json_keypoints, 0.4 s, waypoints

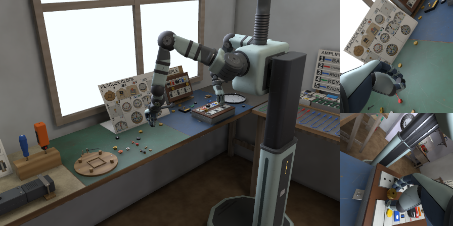R 411 -175 66, 0 1 -100, -84 54 0, 32, tips 12 17 104, 20 61 106, 5 62 105, -9 34 56. L 410 399 109, 0 0 -100, -98 19 0, 11, tips 13 -27 104, 20 -50 106, 5 -52 105, -8 -36 47. Base. Camera -725 1293 800, 68 -61 -40, -67 -74 -2
{"right": {"points": [411.0, -176.1, 186.3, 433.2, -188.9, 66.3, 389.8, -160.9, 66.4], "thumb": [12.4, 17.2, 104.4], "index": [19.7, 61.0, 105.5], "middle": [5.5, 61.9, 104.9], "ring": [-8.5, 33.8, 55.6]}, "left": {"points": [410.7, 398.9, 229.2, 395.3, 401.9, 109.2, 425.5, 395.8, 109.1], "thumb": [12.7, -27.3, 104.0], "index": [19.9, -49.9, 105.6], "middle": [5.5, -51.6, 104.8], "ring": [-8.3, -35.8, 47.0]}, "base": [0.0, 0.0, 0.000]}

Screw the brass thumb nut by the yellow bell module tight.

{"right": {"points": [410.9, -176.1, 185.9, 428.0, -183.4, 65.9, 394.2, -166.6, 66.0], "thumb": [12.4, 23.9, 104.4], "index": [19.8, 52.2, 105.6], "middle": [5.5, 53.4, 105.0], "ring": [-8.5, 33.9, 55.0]}, "left": {"points": [410.7, 398.9, 229.1, 400.6, 401.0, 109.1, 420.2, 396.9, 109.1], "thumb": [12.6, -39.3, 100.1], "index": [18.8, -44.3, 103.7], "middle": [4.7, -43.5, 102.2], "ring": [-8.2, -35.0, 47.7]}, "base": [-0.3, 0.3, 0.000]}
